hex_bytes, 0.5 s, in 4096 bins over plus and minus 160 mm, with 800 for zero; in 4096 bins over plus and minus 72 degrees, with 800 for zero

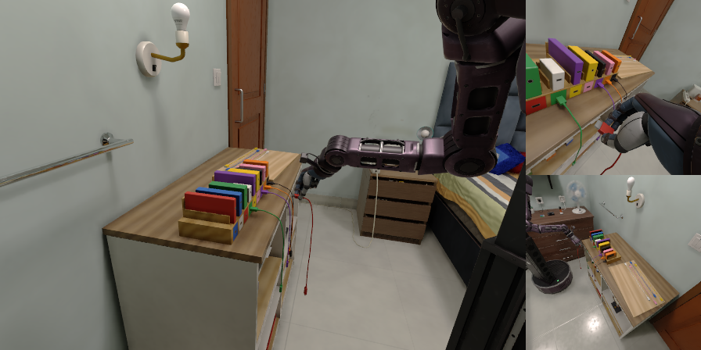R 122 339 761, -31 95 -2, -9 0 100, 11, tips 14 28 105, 20 51 105, 6 51 105, -9 36 47, -18 35 42. Base. Camera 1214, 1 34 94, 100 -3 0

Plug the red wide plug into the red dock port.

800800800800800800FFF800800800800800800800800800800800800800800800800800800
